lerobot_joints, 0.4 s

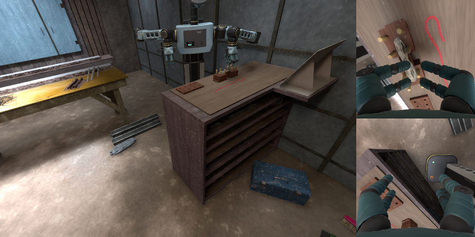R joints 108 61 -98 122 -78 93 60, 397 -215 1029, 0 0 -100, -100 0 0, 89, tips 18 -53 131, 19 53 131, -19 53 131, -19 -53 131. L joints 71 60 -61 116 -93 105 68, 424 244 1002, 0 0 -100, 97 26 0, 16, tips 19 16 109, 19 -16 109, -19 -16 109, -19 16 109. Torso joints 696. Base. Camera 1677 -101 1403, -82 -6 -57, -2 100 -8
{"right_j1.pos": 108.3, "right_j2.pos": 61.5, "right_j3.pos": -97.7, "right_j4.pos": 121.5, "right_j5.pos": -78.3, "right_j6.pos": 92.6, "right_j7.pos": 59.5, "right_grip.pos": 80, "right_thumb_x.pos": 18.4, "right_thumb_y.pos": -52.7, "right_thumb_z.pos": 131.3, "right_index_x.pos": 18.6, "right_index_y.pos": 52.8, "right_index_z.pos": 131.4, "right_middle_x.pos": -18.6, "right_middle_y.pos": 52.8, "right_middle_z.pos": 131.4, "right_ring_x.pos": -18.6, "right_ring_y.pos": -52.8, "right_ring_z.pos": 131.0, "left_j1.pos": 70.7, "left_j2.pos": 60.2, "left_j3.pos": -60.9, "left_j4.pos": 116.2, "left_j5.pos": -93.4, "left_j6.pos": 105.1, "left_j7.pos": 68.1, "left_grip.pos": 14, "left_thumb_x.pos": 18.6, "left_thumb_y.pos": 15.9, "left_thumb_z.pos": 109.2, "left_index_x.pos": 18.6, "left_index_y.pos": -16.2, "left_index_z.pos": 108.9, "left_middle_x.pos": -18.6, "left_middle_y.pos": -15.8, "left_middle_z.pos": 108.7, "left_ring_x.pos": -18.6, "left_ring_y.pos": 15.6, "left_ring_z.pos": 109.0, "t1.pos": 696.2, "forward.pos": 0.0, "left.pos": 0.0, "turn_left.pos": 0.0}

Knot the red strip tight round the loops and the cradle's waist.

{"right_j1.pos": 108.3, "right_j2.pos": 61.4, "right_j3.pos": -97.7, "right_j4.pos": 121.4, "right_j5.pos": -78.3, "right_j6.pos": 92.6, "right_j7.pos": 59.5, "right_grip.pos": 80, "right_thumb_x.pos": 18.4, "right_thumb_y.pos": -52.6, "right_thumb_z.pos": 131.3, "right_index_x.pos": 18.6, "right_index_y.pos": 52.6, "right_index_z.pos": 131.2, "right_middle_x.pos": -18.6, "right_middle_y.pos": 53.2, "right_middle_z.pos": 131.4, "right_ring_x.pos": -18.6, "right_ring_y.pos": -53.3, "right_ring_z.pos": 131.4, "left_j1.pos": 70.7, "left_j2.pos": 60.2, "left_j3.pos": -60.9, "left_j4.pos": 116.2, "left_j5.pos": -93.4, "left_j6.pos": 105.1, "left_j7.pos": 68.1, "left_grip.pos": 14, "left_thumb_x.pos": 18.6, "left_thumb_y.pos": 15.4, "left_thumb_z.pos": 109.2, "left_index_x.pos": 18.6, "left_index_y.pos": -16.1, "left_index_z.pos": 108.9, "left_middle_x.pos": -18.6, "left_middle_y.pos": -15.7, "left_middle_z.pos": 108.8, "left_ring_x.pos": -18.6, "left_ring_y.pos": 15.9, "left_ring_z.pos": 109.2, "t1.pos": 696.2, "forward.pos": 19.8, "left.pos": -19.4, "turn_left.pos": 8.9}
